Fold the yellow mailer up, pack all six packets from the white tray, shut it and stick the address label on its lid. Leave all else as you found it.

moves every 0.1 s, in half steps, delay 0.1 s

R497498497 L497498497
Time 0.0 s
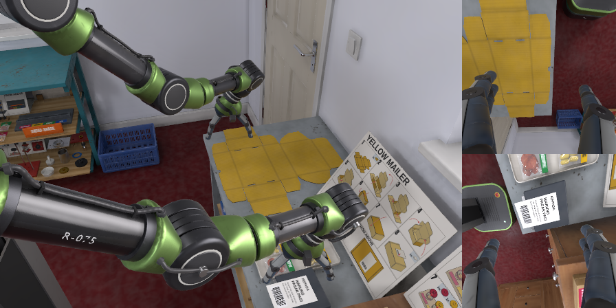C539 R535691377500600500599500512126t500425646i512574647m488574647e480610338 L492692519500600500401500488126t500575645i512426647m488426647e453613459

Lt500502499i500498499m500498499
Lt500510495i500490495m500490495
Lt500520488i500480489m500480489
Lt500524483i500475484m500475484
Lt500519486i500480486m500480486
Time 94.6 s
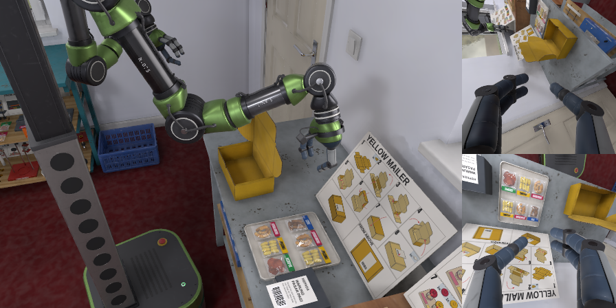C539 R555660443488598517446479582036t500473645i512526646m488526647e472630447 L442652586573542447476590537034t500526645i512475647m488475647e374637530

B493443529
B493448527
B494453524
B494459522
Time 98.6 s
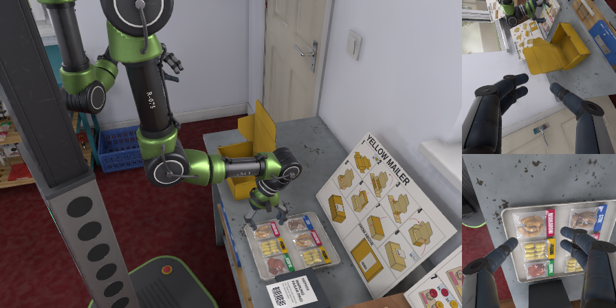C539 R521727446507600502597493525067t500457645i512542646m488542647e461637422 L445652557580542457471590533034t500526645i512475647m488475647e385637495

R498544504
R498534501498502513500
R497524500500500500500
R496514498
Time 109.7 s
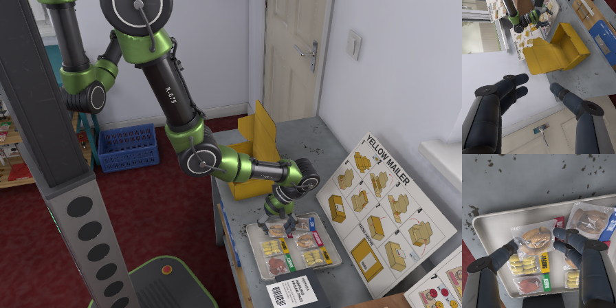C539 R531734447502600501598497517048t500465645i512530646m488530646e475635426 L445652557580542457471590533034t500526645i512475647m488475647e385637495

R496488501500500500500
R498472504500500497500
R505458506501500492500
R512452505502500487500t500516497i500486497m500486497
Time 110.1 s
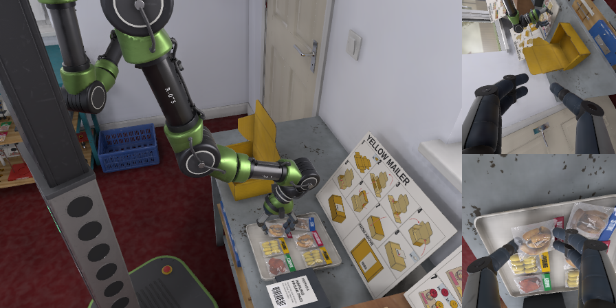C539 R531732447503600501598497517044t500466645i512528646m488528646e473636426 L445652557580542457471590533034t500526645i512475647m488475647e385637495

R520454504502500485500t500515497i500487497m500487497
R525456504503500482500t500514497i500487497m500487497
R531462505504500483500t500512497i500488497m500489497
R535466504502500485500t500511498i500490498m500490498
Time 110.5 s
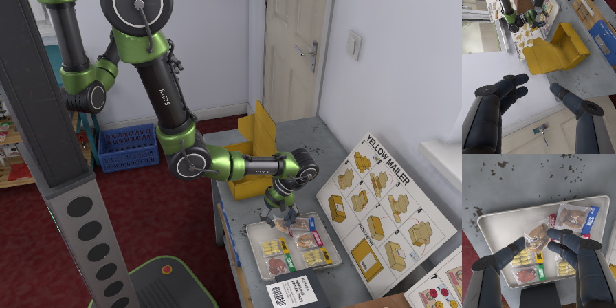C539 R534725448512599502598488517024t500477643i512518644m488518644e468637424 L445652557580542457471590533034t500526645i512475647m488475647e384637495

R535472504i500491498
R532478503t500505500i500494499m500495500
R524486503t500502500i500497500m500498500
R514492501t500500501i500499501m500499501
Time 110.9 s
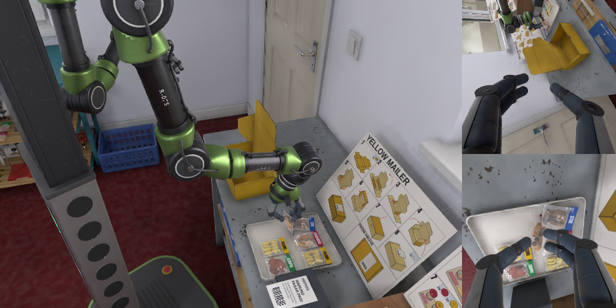C539 R540721449517599503597483517017t500480643i512514644m488515645e470636425 L445652557580542457471590533034t500526645i512475647m488475647e385637495

Rt500499501i500500501
Rt500498502i500501501m500500501
Rt500499501m500499500
Rm500500501
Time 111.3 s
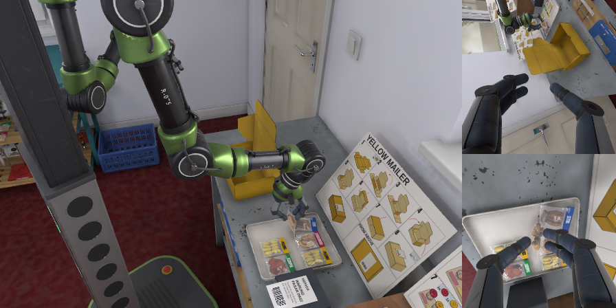C539 R541720449517599503597483517020t500478645i512515646m488516646e470636425 L445652557580542457471590533034t500526645i512475647m488475647e385637495

Ri500507501m500506501
R503506500500500497500t500499500
R506516500502500496500t500498500i500507501m500507500
R506524500t500497500i500505500m500505500
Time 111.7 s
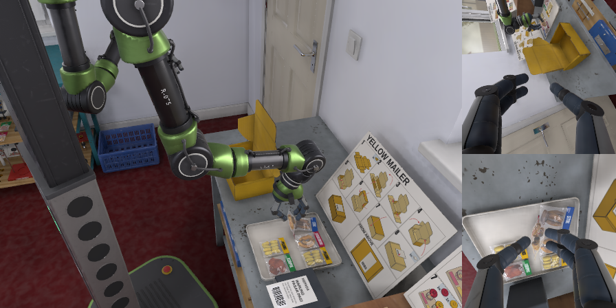C539 R541721449517598503597483517025t500477645i512520646m488520647e471636425 L445652557580542457471590533034t500526645i512475647m488475647e385637495

R503528500i500503500
R502522499
hold
hold
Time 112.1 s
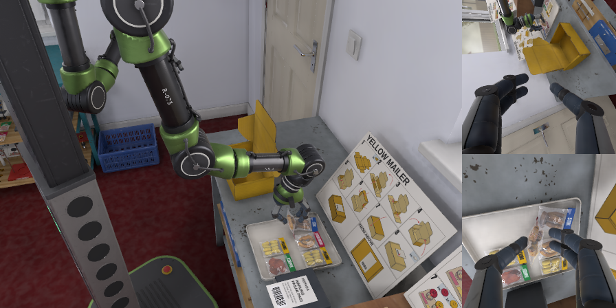C539 R542725449518598503597481517032t500475645i512524647m488524647e472636425 L445652557580542457471590533034t500526645i512475647m488475647e385637495

hold
hold
R494500500t500504500i500496500m500496500
R490500498i500495500m500495500
R487502498t500504500m500495500
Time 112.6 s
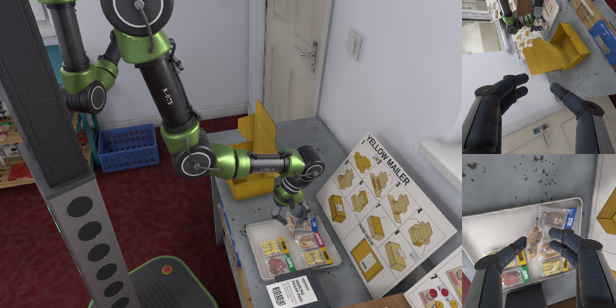C539 R542725449518598503597481517029t500476645i512522647m488523647e472636425 L445652557580542457471590533034t500526645i512475647m488475647e385637495

R487502498t500504500i500495500m500495500
Rt500504500i500495500m500495500
R493496498t500504500i500495500m500495500
R491482502t500499500i500501500m500495500
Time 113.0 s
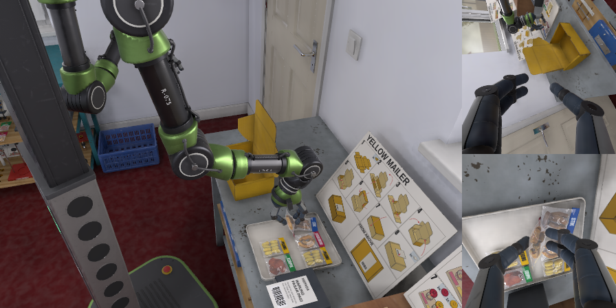C539 R540725449519598503597481517020t500480646i512518647m488517647e470636425 L445652557580542457471590533034t500526645i512475647m488475647e385637495

R487462506t500501499i500498499m500499499
R482438519t500508498i500494498m500495498
R477424531t500515495i500489496m500492496
R480438528t500517493i500487495m500488495
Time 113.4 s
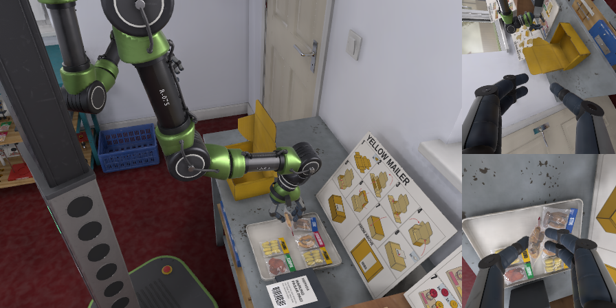C539 R539720451519598503597481517018t500481645i512517647m488516647e466637424 L445652557580542457471590533034t500526645i512475647m488475647e385637495

hold
Ri500486495m500487495
Rt500514495
hold
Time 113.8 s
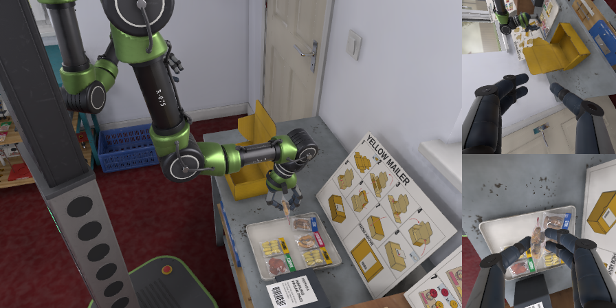C539 R537713454519598503597481517016t500483644i512517647m488516646e465637424 L445652557580542457471590533034t500526645i512475647m488475647e385637495

hold
R473474542496496490500
R446450584493492480500
R424430623493490471500
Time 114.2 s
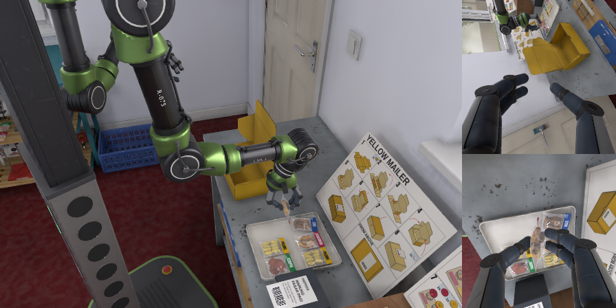C539 R536712456520598503596479518016t500483644i512517647m488516646e462637423 L445652557580542457471590533034t500526645i512475647m488475647e384637495

R415424636496488469500
R414430642499490469500
R417440645503490470500
R425460648507490472500
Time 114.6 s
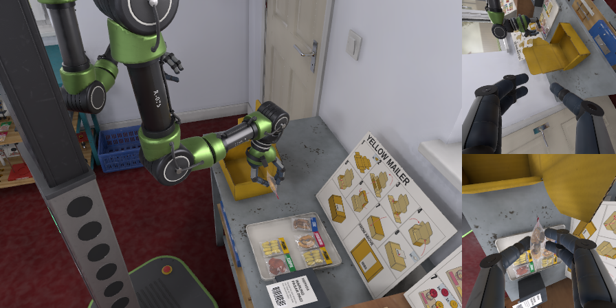C539 R523701477536593501590464524016t500483644i512517647m488516646e457637421 L445652557580542457471590533034t500526645i512475647m488475647e384637495

R432478653512490474500
R438494656516490475500
R442504661518490478500
R444512661518490484500
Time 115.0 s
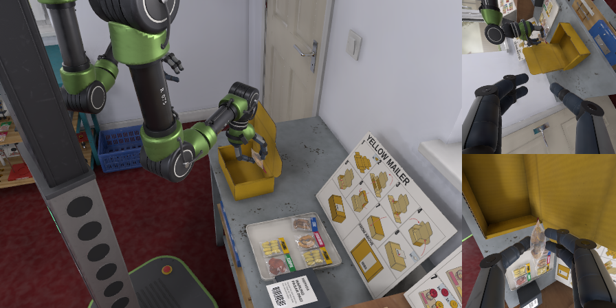C539 R513697500549587508583451526016t500483644i512517647m488516646e459637426 L445652557580542457471590533034t500526645i512475647m488475647e385637495

R450520661516492488500
R463546652512494492500
R476574636
R491592596
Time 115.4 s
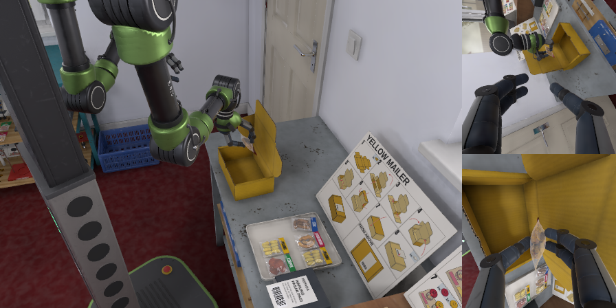C539 R506702525555582516578443525016t500483644i512517647m488516646e463635441 L445652557580542457471590533034t500526645i512475647m488475647e384637495

R501596555
R510594523
R512590508
R510580499
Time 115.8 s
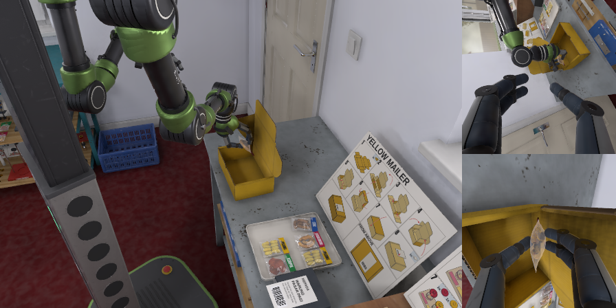C539 R506716535555582516578443525016t500483644i512517647m488516646e466631452 L445652558580542457471590533034t500526645i512475647m488475647e384637495

R506564498
R502542499
hold
hold
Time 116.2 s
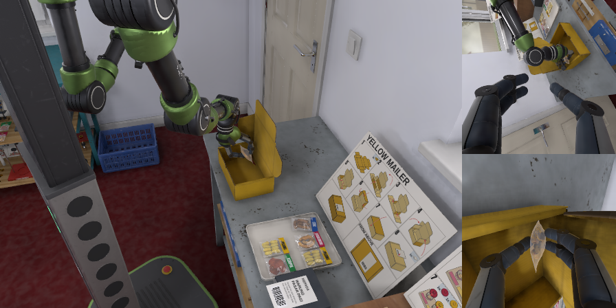C539 R507726535555582517578443525016t500483644i512517647m488516646e468629457 L445652557580542457471590533034t500526645i512475647m488475647e384637495

hold
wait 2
R500498497
R499500496500500503500t500510496i500489496m500490496
R490512495498500513500t500503499i500496499m500496499
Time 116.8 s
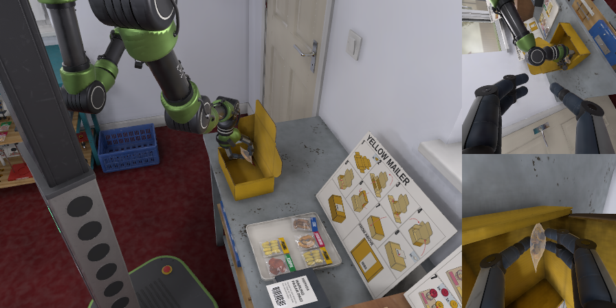C539 R507727535555582517578443525016t500483644i512517647m488516646e468629457 L445652557580542457471590533034t500526645i512475647m488475647e384637495

R482524492494500527500t500499500i500501500m500501500
R476528491492500536500t500498500i500502500m500502500
R474526488492500542500t500498500i500504500m500504500
R474516488495500539500t500498500i500503500m500503500
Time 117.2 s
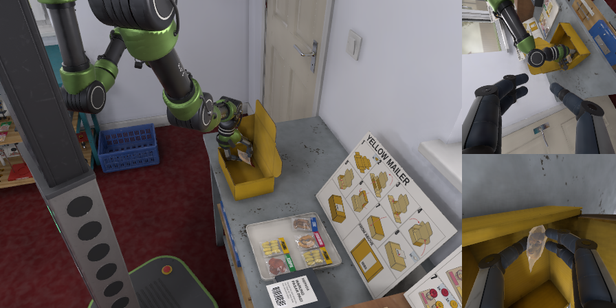C539 R504730534544589515584454527023t500479645i512519647m488518647e471626462 L445652557580542457471590533034t500526645i512475647m488475647e385637495

R474508488499500533500
R479504489501500523500t500500499i500501500
hold
Rt500503498i500499499m500494499
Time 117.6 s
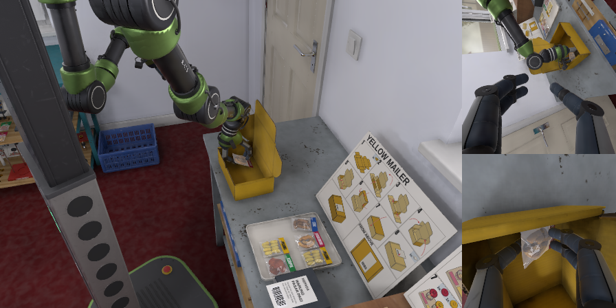C539 R501732533530595514591468527032t500475646i512524647m488526647e473625463 L445652558580542457471590533034t500526645i512475647m488475647e385637495

Rt500501499i500498499m500497499
Rt500505499i500495499m500495499
Rt500510498i500491498m500491498
R502500496500500500500t500515495i500487496m500487497
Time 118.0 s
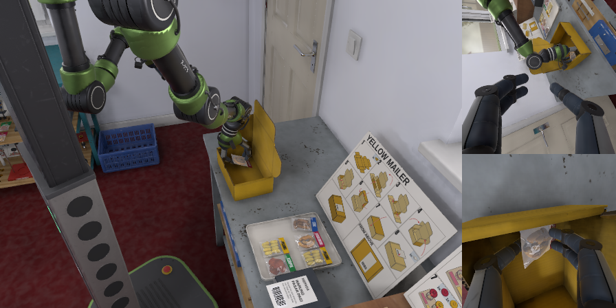C539 R500732533528595514591469527032t500475645i512523647m488526646e474625463 L445652557580542457471590533034t500526645i512475647m488475647e385637495

R510494499498500491500t500513496i500488497
R520488501495498483500t500509497i500490497m500490498
R528482505499500472500t500505499i500492498m500491499
R529478506502500466500t500500501i500497499m500496500
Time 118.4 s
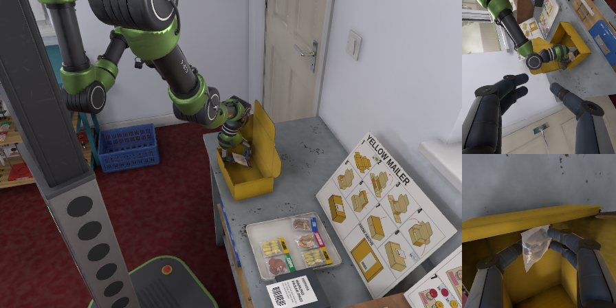C539 R502731533533593513589464528022t500481643i512519646m488522645e473626463 L445652557580542457471590533034t500526645i512475647m488475647e384637495

R514470501505500472500t500498501i500501500m500500501
R497462497t500499501i500500501m500500501
R481458490503500495500
R474452488500500500500t500498501i500503501m500501500
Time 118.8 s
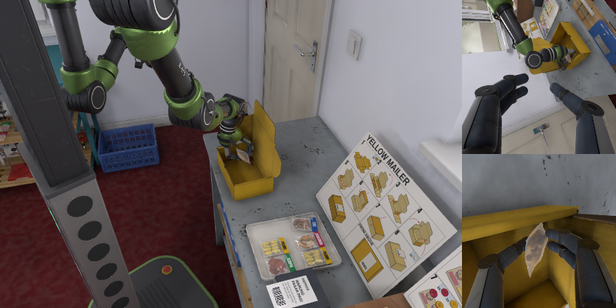C539 R504726534545588515584452527022t500480644i512519646m488520646e469629457 L445652558580542457471590533034t500526645i512475647m488475647e384637495

R476444491498500504500t500497501
R483434493498500504500t500495501i500505500m500503500
R492424497498500507500
R499422498
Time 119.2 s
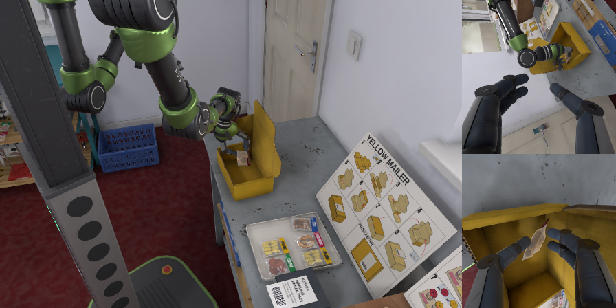C539 R501718533544589514584454528028t500477645i512522646m488522646e466632451 L445652557580542457471590533034t500526645i512475647m488475647e385637495

R503440497498500504500t500499500
R503464497m500501500
hold
hold
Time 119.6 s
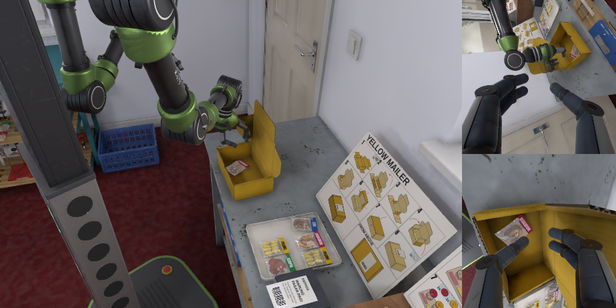C539 R501709533542590514585456528031t500475645i512523646m488523646e466632450 L445652557580542457471590533034t500526645i512475647m488475647e385637495

hold
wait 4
R499498496
hold
hold
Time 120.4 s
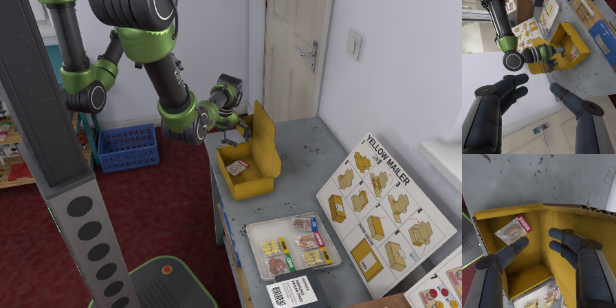C539 R501708533542590513585456528031t500475645i512523646m488524646e466632450 L445652557580542457471590533034t500526645i512475647m488475647e385637495

hold
R499508442497500500500t500496500i500505500m500504500
R500514388494502500500t500487500i500513500m500513500
R512516341491502502500t500482500i500518500m500518500
R525508326491502505500i500515500
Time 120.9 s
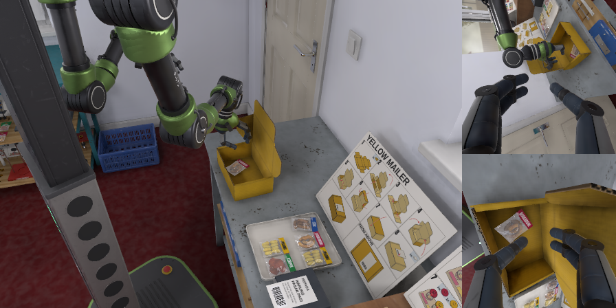C539 R501710524542590512585457529045t500468646i512530647m488530647e464635440 L445652558580542457471590533034t500526645i512475647m488475647e385637495

R539500324490502506500
R545498327490504506500m500504500
R546498329489504509500
R546500331491504511500
